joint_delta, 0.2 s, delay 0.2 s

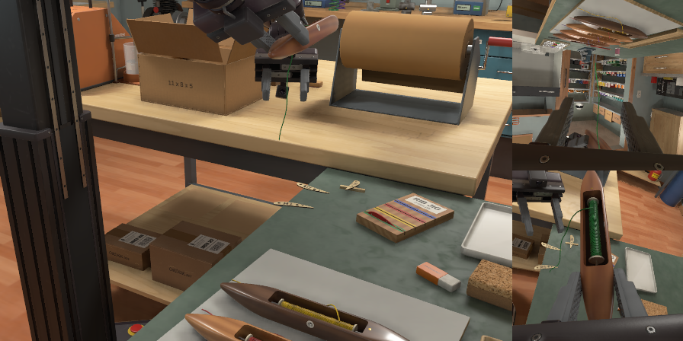R joints 52 79 -76 120 -26 15 -153, 443 -140 1132, 29 78 -56, 91 -5 41, 34. L joints -11 33 -19 103 -47 10 11, 387 28 1017, 30 -91 -28, 95 31 0, 51. Torso joints 927. Camera 669 -804 1245, -34 86 -39, 93 37 1

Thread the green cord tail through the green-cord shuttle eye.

R499501500500502502500490
